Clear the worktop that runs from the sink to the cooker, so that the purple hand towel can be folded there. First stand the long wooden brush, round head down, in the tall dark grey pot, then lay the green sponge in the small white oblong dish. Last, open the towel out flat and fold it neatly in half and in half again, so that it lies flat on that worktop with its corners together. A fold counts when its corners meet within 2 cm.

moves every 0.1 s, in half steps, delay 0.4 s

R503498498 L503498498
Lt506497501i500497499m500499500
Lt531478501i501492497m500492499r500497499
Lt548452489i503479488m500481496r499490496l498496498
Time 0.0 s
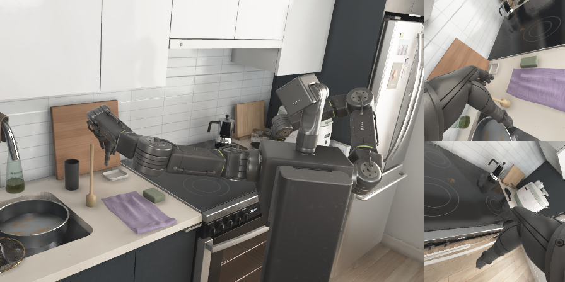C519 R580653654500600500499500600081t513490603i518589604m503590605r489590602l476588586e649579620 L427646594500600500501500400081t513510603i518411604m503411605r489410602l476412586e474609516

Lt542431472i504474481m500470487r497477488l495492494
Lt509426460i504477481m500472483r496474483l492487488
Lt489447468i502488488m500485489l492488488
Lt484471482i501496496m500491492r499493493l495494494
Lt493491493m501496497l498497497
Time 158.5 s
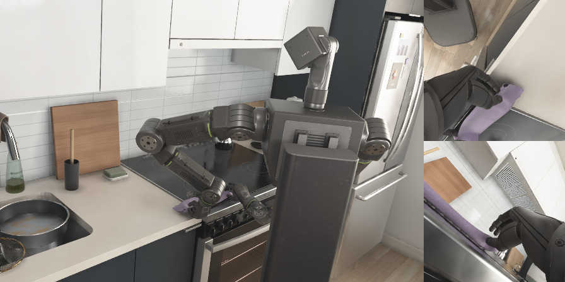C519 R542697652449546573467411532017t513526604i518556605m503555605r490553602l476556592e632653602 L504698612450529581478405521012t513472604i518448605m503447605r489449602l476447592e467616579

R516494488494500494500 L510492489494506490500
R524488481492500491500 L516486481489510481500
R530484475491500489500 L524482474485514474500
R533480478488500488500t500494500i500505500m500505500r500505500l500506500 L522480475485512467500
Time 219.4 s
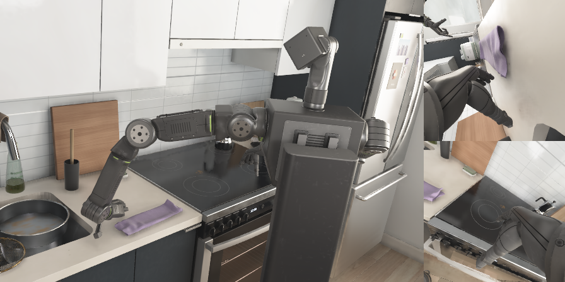C519 R558664642486598490437499577061t512489603i513589604m505537563r492534555l482533550e656626626 L432699585457557570415500448081t512511603i517411604m503410605r489410603l477412586e461607558

L505414492485494490500
L507400484480494486500e493374481
L509390469476496479500e504366472
L512382453471496475500e513364471
L513378441469496472500e521370480
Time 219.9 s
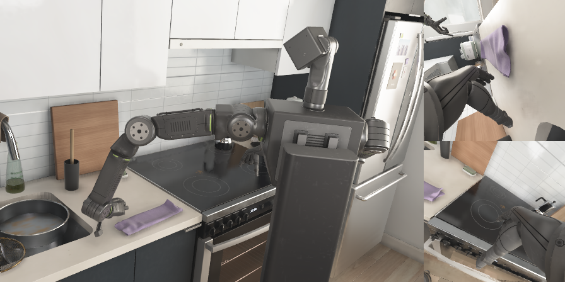C519 R558664642486598490437499577061t512489603i513589604m505537563r492534555l482533550e656626626 L432696585457559568415500447081t512511603i517411604m503410605r489410603l477412586e460602557

L516380437466496471500
L514394445470498474500
L513416455476498479500
L509446472485500486500
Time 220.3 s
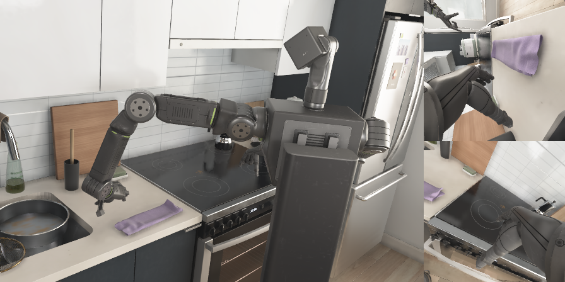C519 R559664642486598489437499577061t512489603i513589604m505537563r492534555l482533550e656626626 L433681582461570559417500444081t512511603i517411604m503410605r489410603l477412586e460582554

hold
hold
hold
hold
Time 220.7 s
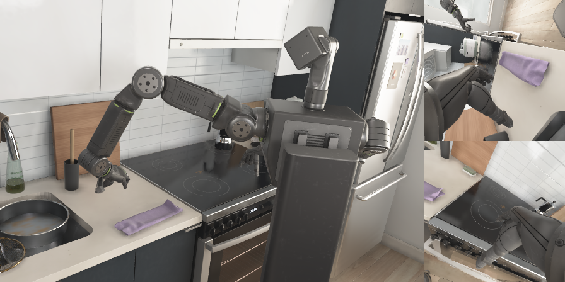C519 R559664642486598490437499577061t512489603i513589604m505537563r492534555l482533550e656626626 L435664572470584545418502442081t512511603i517411604m503410605r489410603l477412586e464564553

hold
hold
hold
hold
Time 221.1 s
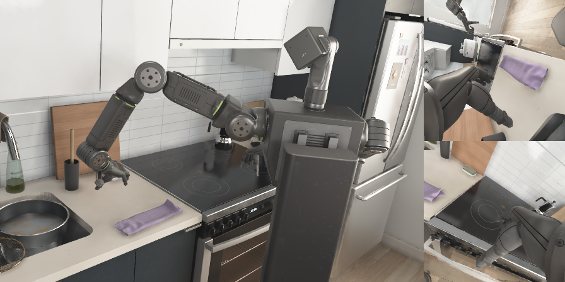C519 R558664642486598490437499577061t512489603i513589604m505537563r492534555l482533550e656626626 L436661571473587542419503442081t512511603i517411604m503410605r489410603l477412586e465561554

hold
hold
hold
hold
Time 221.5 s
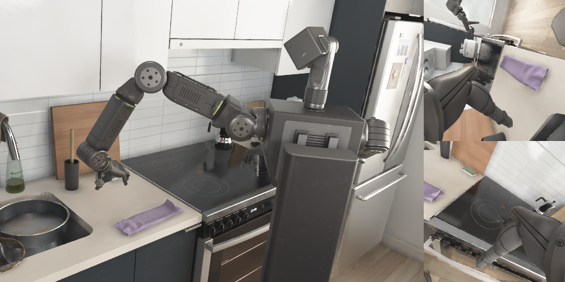C519 R559664642486598490437499577061t512489603i513589604m505537563r492534555l482533550e656626626 L436661571473587542419503442081t512511603i517411604m503410605r489410603l477412586e465561554

hold
hold
hold
hold
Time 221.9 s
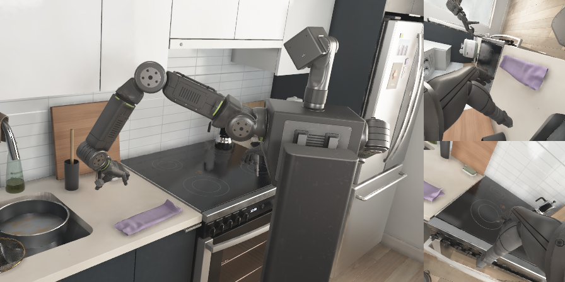C519 R558664642486598490437499577061t512489603i513589604m505537563r492534555l482533550e656626626 L436661571473587542419503442081t512511603i517411604m503410605r489410603l477412586e465561554

done
